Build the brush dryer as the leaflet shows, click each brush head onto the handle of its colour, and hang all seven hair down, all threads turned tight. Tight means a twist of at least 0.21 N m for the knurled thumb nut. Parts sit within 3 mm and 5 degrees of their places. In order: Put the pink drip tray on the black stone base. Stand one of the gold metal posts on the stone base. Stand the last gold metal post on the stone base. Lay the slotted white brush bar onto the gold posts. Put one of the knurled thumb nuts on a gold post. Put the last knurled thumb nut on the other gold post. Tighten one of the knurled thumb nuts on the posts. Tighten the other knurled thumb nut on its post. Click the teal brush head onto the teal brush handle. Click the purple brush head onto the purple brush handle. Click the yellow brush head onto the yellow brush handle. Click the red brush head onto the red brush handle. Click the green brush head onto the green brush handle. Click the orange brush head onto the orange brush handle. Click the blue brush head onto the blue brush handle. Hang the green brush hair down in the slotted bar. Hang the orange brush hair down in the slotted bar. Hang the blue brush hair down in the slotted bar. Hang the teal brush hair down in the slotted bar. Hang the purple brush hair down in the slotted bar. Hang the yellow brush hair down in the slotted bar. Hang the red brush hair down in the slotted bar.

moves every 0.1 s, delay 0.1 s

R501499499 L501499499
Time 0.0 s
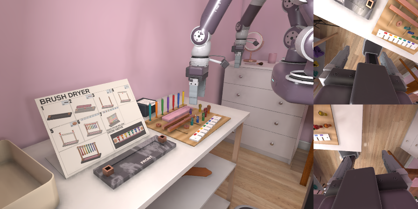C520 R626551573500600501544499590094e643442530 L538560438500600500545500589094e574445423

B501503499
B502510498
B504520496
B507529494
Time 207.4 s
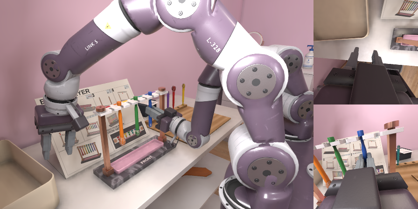C520 R490570441426481565566502575011e552515404 L437570363474596507576516563042e513486346

hold
hold
R502499500
R504499499
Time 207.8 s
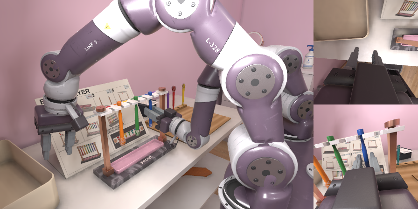C520 R490570441426481565566502575026e552515404 L436570363474596507576516563042e513486346

R509500494
R515502489501500499500e499499490 Le499501500
R524504488505500495500
R531506493512499490500
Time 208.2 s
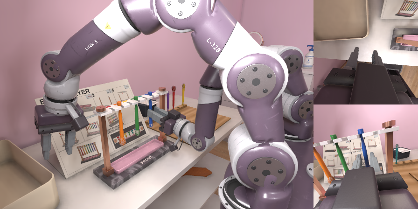C520 R495571437426482565566500575026e552515402 L437570363474596507576516563042e513486346

R531507511524497482500
R527508529534496474500
R526510538539496471500e509507561 Le500501500
R526511540540495472500e527507567 Le499501500
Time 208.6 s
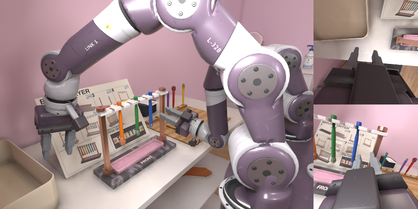C520 R508575446416483552551443564026e554517416 L436570363474596507576516563042e513486346

R524511539541494475500e541506565 Le498500500
R519511538542494476500e548506557 Le499498500
R506511538544494478500e541506548 Le498499500
R494513540545493480500
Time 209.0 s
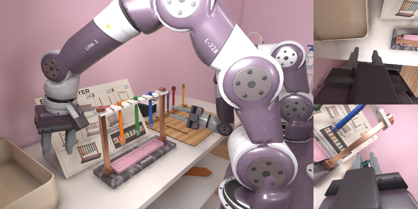C520 R515580461408487537523406523026e567519436 L437569363474596507576516563042e513486346

R485514541545492482500
R481514542547492483500
R481514542547492486500
R481515542547491488500
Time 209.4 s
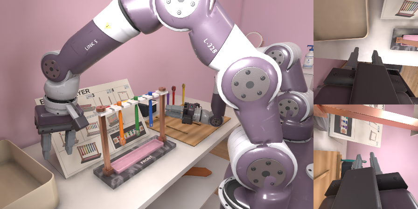C520 R508586479402491518500410457026e576525453 L436570363474596507576516563042e513486346

R481516542548490491500
R482516541547490493500
R483515537542492495500
R485513531536493497500
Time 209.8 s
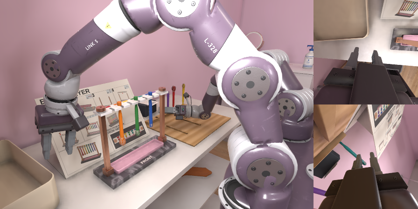C520 R500593497400496498503460408026e578537464 L437570363474596507576517563042e513486346

R490510522527494499500
R493506515518496499500
R495503510512498500500
R496501507508499500500
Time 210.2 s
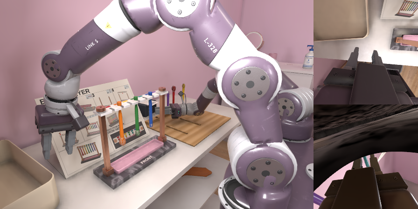C520 R496597506401500489511496401026e578548470 L437569363474596507576517563042e513486346

R498500503504500500500
R499500501
R500499500
hold
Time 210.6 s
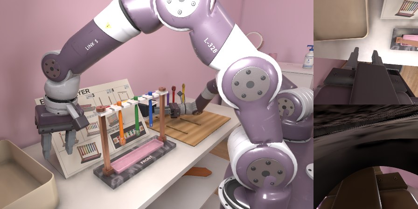C520 R495598507401501488512501401026e578550471 L437570363474596507576516563042e513486346

hold
hold
R500498499
R500498498
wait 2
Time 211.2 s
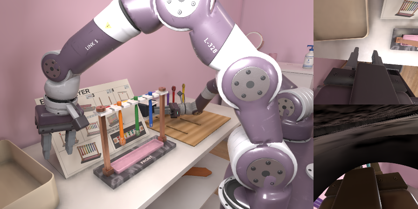C520 R495598507401501489511501401026e578550471 L437570363474596507576516563042e513486346

hold
R494499499
R487498498
R485498498
R486498498
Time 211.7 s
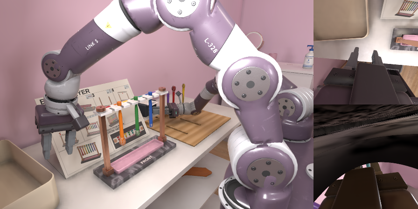C520 R492598507401501489511501401026e576551470 L437569363474596507576517563042e513486346

R490498499500500500500
R493498499
R497499498
R499499499
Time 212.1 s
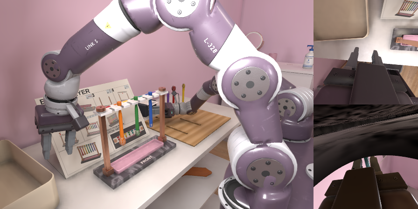C520 R486597506401501488512501401026e573552470 L437570363474596507576517563042e513486346

hold
hold
R501499500500500500474
hold
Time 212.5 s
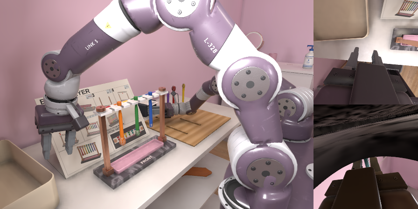C520 R486597506401501488512501401026e573552470 L437570363474596507576516563042e513486346

hold
R501499499
R501498499
R501495499
R501490499
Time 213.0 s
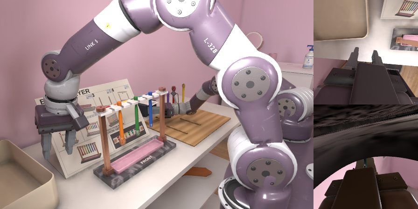C520 R486597506401501488512501401011e573552470 L437570363474596507576516563042e513486346

R501485499
R503480498499500500500
R515475494493502500500
R527474486484504499500
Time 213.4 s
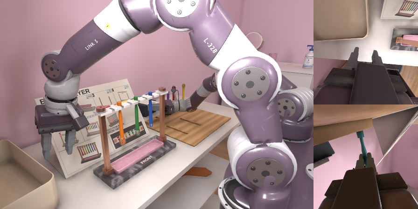C520 R486592506401501489511500401011e574547469 L437570363474596506576516563042e513486346

R530477472471507500500
R527482460459509500500
R526485455454510501500
R526486454454511503500
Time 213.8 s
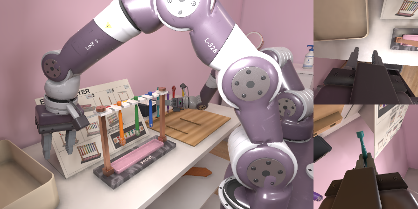C520 R498582495400499501500460408011e579528461 L437569363474596506576516563042e513486346

R527488455453511506500
R526489455454511508500
R526489455454511510500e499477471 Le500501500
R525490456455511512500
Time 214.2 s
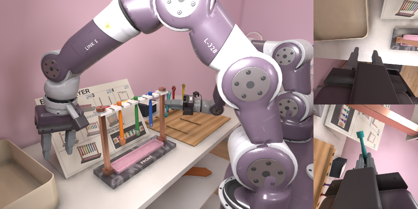C520 R510577476402499519492410457011e582514447 L437570363474596506576516563042e513486346

R520490456455511514500
R511491457456511516500
R494491458457512518500
R480491460459512519500
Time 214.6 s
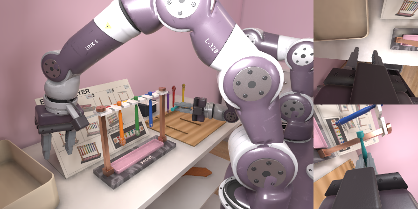C520 R518573455408499538514406531011e577505426 L437569363474596506576516563042e513486346

R473492460460512521500
R471493460460511524500
R472494461462511525500
R473495464466510524500
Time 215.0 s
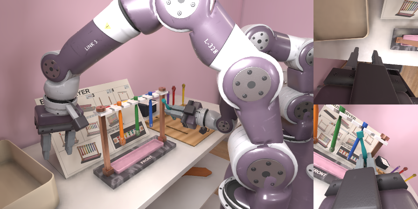C520 R507570439415498553544443569011e572505409 L436570363474596507576516563042e513486346

R475496470470509521500
R477497479476507518500
R482498492485504511500
R489499503495501504500
